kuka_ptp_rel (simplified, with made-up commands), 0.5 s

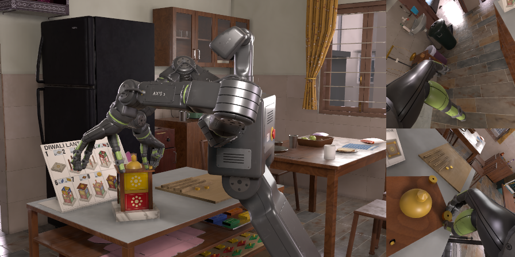R joints 123 9 -138 100 118 -86 172, 419 -158 210, 0 0 -100, -27 -96 0, 18, tips 16 31 124, 24 65 125, 6 61 125, -10 43 56, -22 42 51. L joints 57 119 -46 135 96 -55 26, 314 401 325, 1 0 -100, -100 0 -1, 96, tips 15 12 123, 21 -106 124, 4 -106 125, -13 -107 122, -28 -104 102. Torso joints 449. Base. Camera -273 1419 574, 31 -94 -12, -95 -31 1

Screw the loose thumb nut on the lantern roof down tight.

R: PTP_REL {A1 -3.00, A2 15.13, A3 10.17, A4 22.54, A5 -38.61, A6 0.60, A7 -26.91}
R: GRIP(31.5)
R: SET_thumb({thumb_x -0.9, thumb_y -6.5, thumb_z 0.1})
R: SET_index({index_x -0.1, index_y 5.4, index_z 1.1})
R: SET_middle({middle_x 0.0, middle_y 6.9, middle_z 0.1})
R: SET_ring({ring_x 0.2, ring_y -3.7, ring_z 5.5})
R: SET_little({little_x 0.6, little_y -2.2, little_z 6.3})
L: PTP_REL {A1 0.06, A2 -0.02, A3 0.37, A4 -0.18, A5 0.39, A6 -0.34, A7 -0.18}
SET_torso({t1 -2.0})
